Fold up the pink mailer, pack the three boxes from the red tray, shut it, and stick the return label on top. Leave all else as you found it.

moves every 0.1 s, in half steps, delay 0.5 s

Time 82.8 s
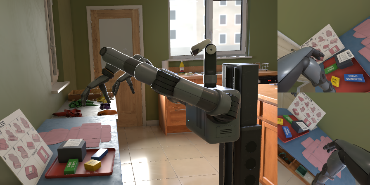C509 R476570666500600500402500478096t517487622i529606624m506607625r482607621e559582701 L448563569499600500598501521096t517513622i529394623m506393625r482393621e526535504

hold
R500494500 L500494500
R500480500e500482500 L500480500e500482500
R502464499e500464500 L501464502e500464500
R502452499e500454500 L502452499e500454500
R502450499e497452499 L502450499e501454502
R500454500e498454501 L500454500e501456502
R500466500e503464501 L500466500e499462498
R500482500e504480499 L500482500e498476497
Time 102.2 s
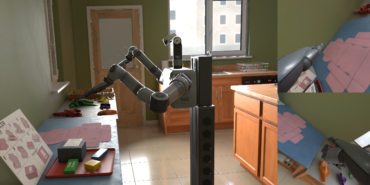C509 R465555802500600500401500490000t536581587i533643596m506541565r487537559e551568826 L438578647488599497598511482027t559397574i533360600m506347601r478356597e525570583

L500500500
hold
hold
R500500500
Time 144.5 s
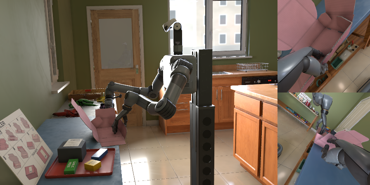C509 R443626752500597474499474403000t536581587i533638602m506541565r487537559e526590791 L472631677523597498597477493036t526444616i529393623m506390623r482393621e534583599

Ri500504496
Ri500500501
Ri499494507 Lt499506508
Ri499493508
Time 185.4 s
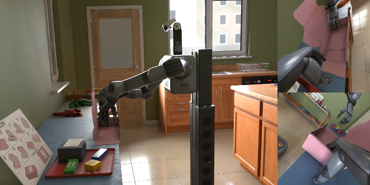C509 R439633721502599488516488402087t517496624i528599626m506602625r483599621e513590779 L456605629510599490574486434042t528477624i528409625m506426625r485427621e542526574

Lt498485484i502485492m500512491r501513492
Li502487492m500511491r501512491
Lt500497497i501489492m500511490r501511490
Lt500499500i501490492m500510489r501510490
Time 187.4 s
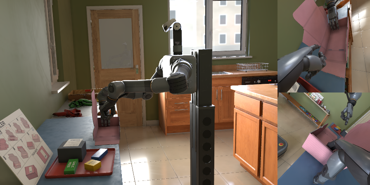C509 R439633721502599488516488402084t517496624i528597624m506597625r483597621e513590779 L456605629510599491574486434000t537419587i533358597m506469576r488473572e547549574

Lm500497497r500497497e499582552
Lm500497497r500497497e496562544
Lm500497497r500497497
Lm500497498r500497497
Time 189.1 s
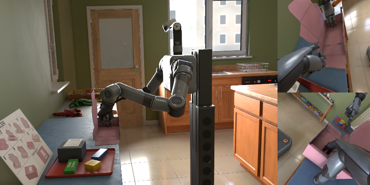C509 R445632716499600509510509401084t517496624i528597624m506597625r483597621e515591779 L453610619511598486563482424000t537419587i533358597m506459565r487463559e546576587

R499516503503498498500 L454530490500516500500
R499516503503496498500i500500501m500502501 L453530491498516501500
R499516503503494498500 L453530491498516501500
R498516504506492498500m500503501 L452530494500516500500
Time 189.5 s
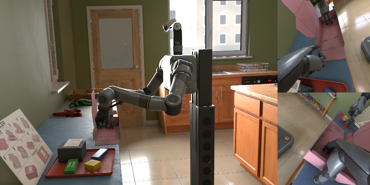C509 R447634714498599513507513401083t517496624i528597624m506596624r483597621e516592779 L449616611511598483551480416000t537419587i533358597m506459565r487463559e540574588

R499516503506492498500m500503501 L451528495500516500500
R501516504506494498500i500499500 L451528495498514501500
Rm500504501 L466520496498510501500
hold
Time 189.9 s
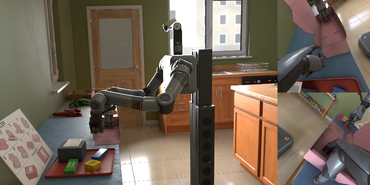C509 R447634714498599511510511401083t517496624i528597625m506596624r483597621e516592779 L439622609509598481540479411000t537419587i533358597m506459565r487463559e530573593

Rm500505501 L497500499
Ri500498500
hold
R502518503m500506502 L498502501
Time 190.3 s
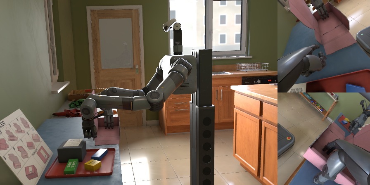C509 R446634714498599511514512402084t517496624i528598625m506595624r483597621e515591778 L430628608507598480531479407000t537419587i533358597m506459565r487463559e518570600

R502522503i500498500 L499504503500502500500
R505524504 L502504503
R509524506506498498500m500507501 L502504503
R514524507507496495500m500508501 L499504503500502500500
R522524507507494495500 L501504504
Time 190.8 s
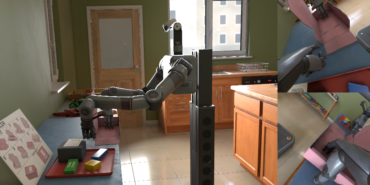C509 R446634714497599512513512402083t517496624i528597625m506596624r483597621e515591778 L430628608506598480531479407000t537419587i533358597m506459565r487463559e518570600

R526524506508492497500m500508501 L502502506
R524522508 L502502503500502500500
R518524505i500501500 L501502502
R512524504508496494500
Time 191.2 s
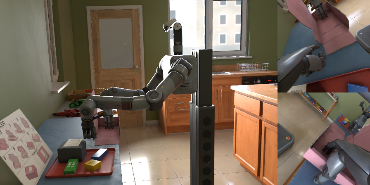C509 R446634714496599511513511402083t517496624i528596625m506595624r483597621e515591779 L430628608506598480530479407000t537419587i533358597m506459565r487463559e519571600

Rm500505502
hold
Rm500504502
hold
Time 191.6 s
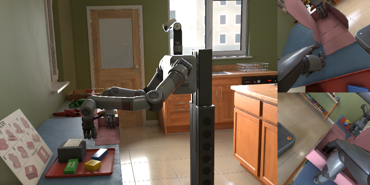C509 R449634715495599510516511402084t517496624i528596625m506599624r483597621e517592780 L431629609505598480528479406000t537419587i533358597m506459565r487463559e519571600

Rm500504502
L496502501
Rm500503502
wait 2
R502516503509502496500 L497520509500496500500
R497506502509508496500m500503501 L495540518500494500500
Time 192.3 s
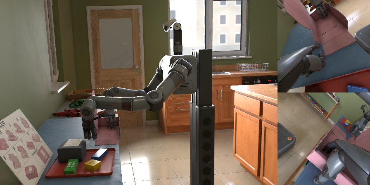C509 R450634715496599510516510402085t517496624i528597625m506598625r483597621e517592780 L431629609505598480528479406000t537419587i533358597m506459565r487463559e519571600

R491498501508510497500 L496544515499496498500
R486492500506510498500 L498538508
R489492498503508498500m500499500 L509524503500498500500
Rm500497499 L522510500
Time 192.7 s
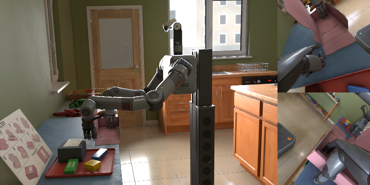C509 R450633715496599510515511402085t517496624i528597625m506598625r483597621e517592780 L430630610506598480529479407000t537419587i533358597m506459565r487463559e519572600

Rm500497499 L529506500i500502502
Rm500498499 L530504501i500503504
R500500500 L528504502i499505506
L528504502499502498500i499506507
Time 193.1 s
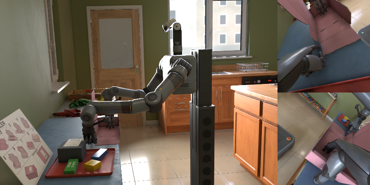C509 R448632715499599513508513401086t517496624i528597625m506601626r483597621e516592779 L430638612507598480531479407000t537419587i533356595m506459565r487463559e519574602

L520504501i499507507
R498500501501498502500 L511502498
R488504501500492500500 L505492487496492498500
R480508499500484500500 L501480477496486498500i500503503
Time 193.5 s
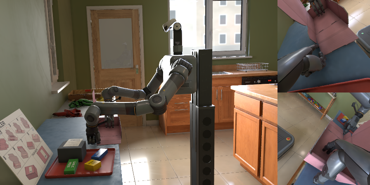C509 R448632715499599514508514401084t517496624i528597625m506597625r483597621e516591779 L436638613506598481532480407000t537419587i533356595m506459565r487463559e525577599

R484516499500486500500 L479466476499496498500i500499499
R493522500 L456456482500508500500i501496496
R498520501 L464468493500508500500i501496496
L484490499i500497497
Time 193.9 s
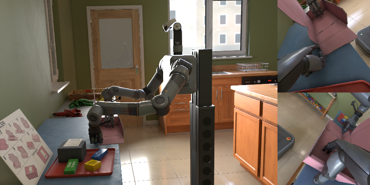C509 R447632715499599514510514401084t517496624i528597625m506597624r483597621e515591779 L439637612507598481534480408000t537419587i533361600m506459565r487463559e528577597

Rm500502501
hold
Rm500503501
hold
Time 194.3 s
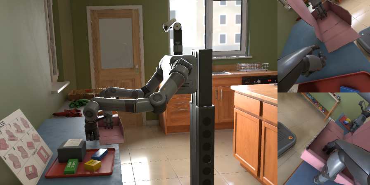C509 R445634714497599512517512402083t517496624i528596625m506596624r483597621e512590778 L433629609507598481533480408000t537419587i533359598m506459565r487463559e522573598

Ri500501500
Rm500504502 L497504499
Ri500501500m500504502
Rm500505502
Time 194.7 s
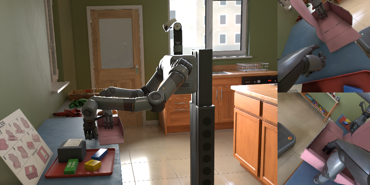C509 R445634714497599511517511402083t517496624i528596625m506595624r483597621e513590778 L433629608507598481533480408000t537419587i533357597m506459565r487463559e522573599

hold
L496502501
Rm500507501 L490506521500506500500
L481510557500516500500
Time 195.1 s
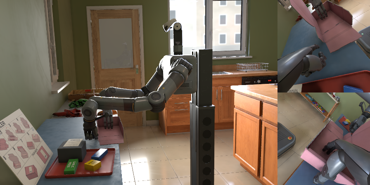C509 R445634714497599511517511402083t517496624i528597625m506595624r483597621e513590778 L433629608507598481533479408000t537419587i533357597m506459565r487463559e522573599

Rm500508501 L486508575500518500500
L506506566499512498500
Rm500508501 L532504543500500500500
Rm500508501 L553502524500490500500
L563500522500482500500
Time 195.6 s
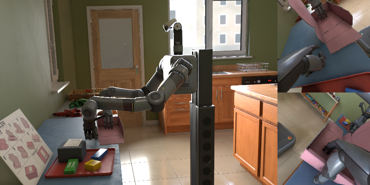C509 R445634714497599511517511402083t517496624i528597625m506595624r483597621e513590778 L431630614506598480528480406000t537419587i533357597m506459565r487463559e519573601

L563500532502476499500
Rm500509501 L556500544502470499500
L546502553501466497500i500500499
L535502558501466497500
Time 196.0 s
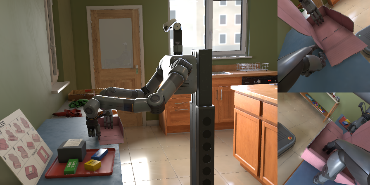C509 R445634715497599511517511402084t517496624i528597625m506596624r483597621e513590778 L439630625505598479528479407000t537419587i533357597m506459565r487463559e525577600

Rm500510501 L523502559500464500500i500499498
L513504559500464500500i500497497
L505504557500466500500i500498499
Rm500510501 L497504553500468500500i500500501
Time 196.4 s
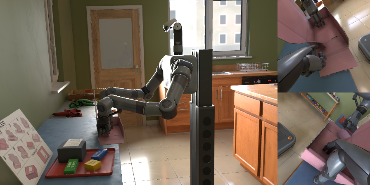C509 R445634714497599511517511402084t517496624i528597625m506596624r483597621e513590778 L450630633510598482547479414000t537419587i533358597m506459565r487463559e539583596

L487504548500468500500i500500501
Rm500511501 L483502536500476500500
Li500499499
L503502486502506499500i500497495
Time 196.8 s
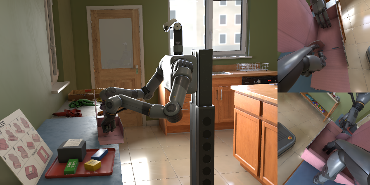C509 R445634715497599511517511402084t517496624i528597625m506596625r483597621e513590778 L455630646514598485568479430000t537419587i533357596m506459565r487463559e544589600

L517502454502524499500i501496494
Rm500510500 L524502425500526500500i501496494
L525502408500514500500i500498497
L532502405501506497500i500502502
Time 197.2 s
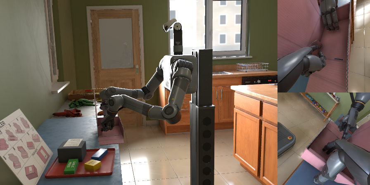C509 R445634715497599511517511402084t517496624i528597625m506597625r483597621e513590778 L453630654516598487579479442000t537419587i533358597m506459565r487463559e542592605

Rm500511500 L546500408501508497500i500503504
L561500415500510500500i500503504
L571502423500512500500
L583504448501518497500
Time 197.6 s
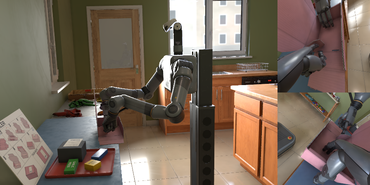C509 R445634715497599511517511402084t517496624i528597625m506597625r483597621e513590778 L458630640514598485570480432000t537419587i534354591m506459565r487463559e549588597

Rm500511499 L594506485501526497500e582474485
L575506524499530498500
L529506560499528498500
L483506567501526497500
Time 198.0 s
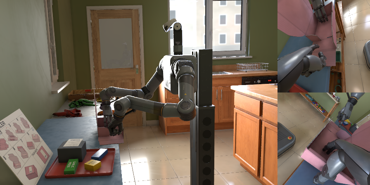C509 R445634715497599511517511402084t517496624i528597625m506597625r483597621e513590778 L471630622513598485565480427000t537419587i533357596m506459565r487463559e565581588

Rm500511500 L450504544501526497500
L434502516501524497500
Ri500499500 L427500499502524499500
L422500500502524499500i500500501
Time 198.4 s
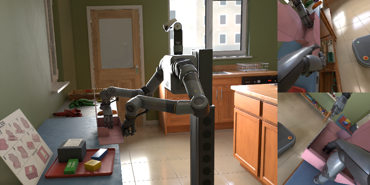C509 R445634715497599511517512402084t517496624i528597625m506597624r483597621e513590778 L486630625509598482549480415000t537419587i533357596m506459565r487463559e575578586

L422500510500524500500
Rm500511501 L430498528501522502500
L441498545501520502500i500499498
L456500556500516500500i501496494
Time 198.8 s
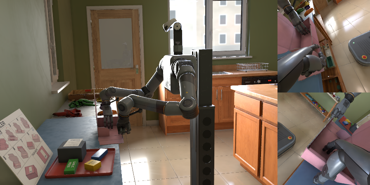C509 R445634715497599511517512402084t517496624i528597625m506598624r483597621e513590778 L472630631507598480530479407000t537419587i533358597m506459565r487463559e558580588

R501518502m500509501 L478502563500510500500
L496504561500508500500
L512504553501508502500i501495494
Rm500508500 L515502536501506502500i501495494
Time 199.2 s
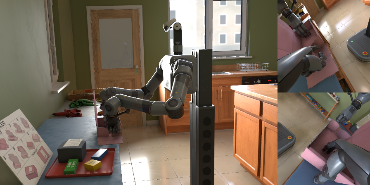C509 R445634715497599511517511402085t517496624i528597625m506599624r483597621e513590778 L459630636503598480515479403000t537419587i533358598m506459565r487463559e541581593

Li501496494
Rm500507500 L492502488500498500500i501496494
L478502457500494500500i501496493
Rm500506501 L481500433502494499500
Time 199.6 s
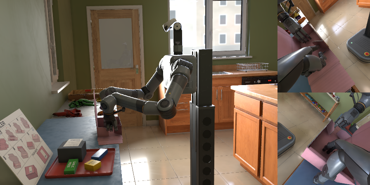C509 R444634715497599511517511402085t517496624i528597625m506599625r483597621e513590778 L458630649502598479508479403000t537419587i533356596m506459565r487463559e535582598

L496500420i500498497
Rm500505501 L505502436i500501501
L502502467i500503504
Li499505507
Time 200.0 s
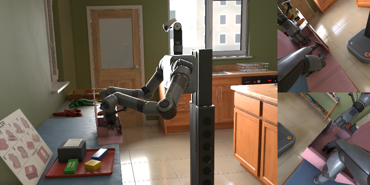C509 R444634715497599511516511402085t517496624i528597625m506599624r483597621e513590778 L457630647501598479509479403000t537419587i534352589m506459565r487463559e536582597

Rm500506501 Li499504506
hold
Rm500505501 Li500502502
Li500500499
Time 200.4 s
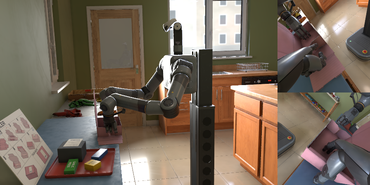C509 R445634714497599511516511402084t517496624i528597625m506598625r483597621e513590778 L457630635502598480510480403000t537419587i534353591m506459565r487463559e539580593

Rm500505501 L505502494500496500500i500500499
L534504472503484501500i500500499
L563506447506470501500i500500501e592502469
Rm500504501 L578506437506464501500e614498468
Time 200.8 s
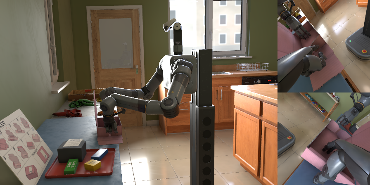C509 R445634715497599511517511402084t517496624i528597625m506598625r483597621e513590778 L457630635502598480510480403000t537419587i533357597m506459565r487463559e539580593

L578506437506464501500
Rm500504501 L571512444508466502500i500501500
L567520452509466503500i500499499
L561528461511466505500i500498497
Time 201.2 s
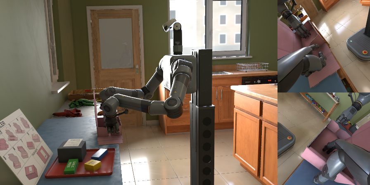C509 R444634715497599510517511402085t517496624i528597625m506598624r483597621e513590778 L465630629503598482522482404000t537419587i533357596m506459565r487463559e550580589

Rm500504501 L556534469512468507500
L551542475514468510500
L544548482514470510500i500497496
L525556495511474509500
